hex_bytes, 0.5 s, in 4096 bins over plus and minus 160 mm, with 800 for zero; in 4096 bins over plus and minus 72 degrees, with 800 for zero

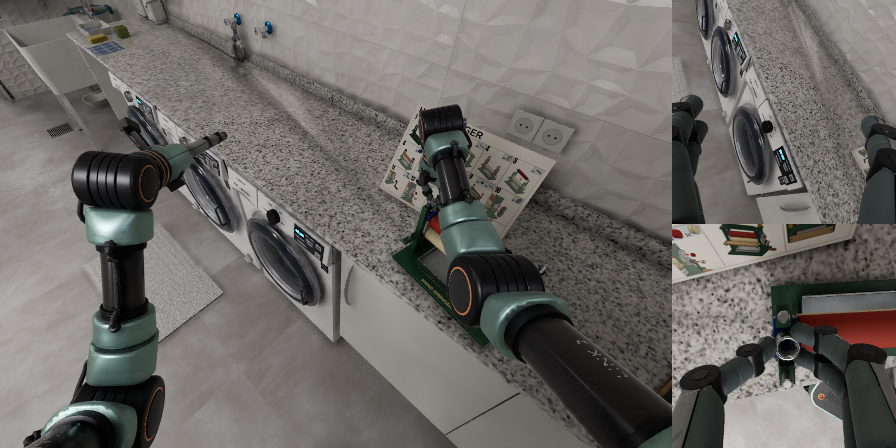R 246 548 556, 21 97 14, 58 -1 -82, 11, tips 0 -14 145, 12 14 147, -12 14 146. L -287 372 500, -7 49 87, 87 -40 29, 126, tips 0 75 145, 12 -74 147, -12 -74 147. Base. Head 0 49. Camera 757, 0 75 66, 100 0 0

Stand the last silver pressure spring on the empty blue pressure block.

800800800800800800E1580078C81A80084B81080088B828800800800800800800000800800800800800800800800800800800800800800
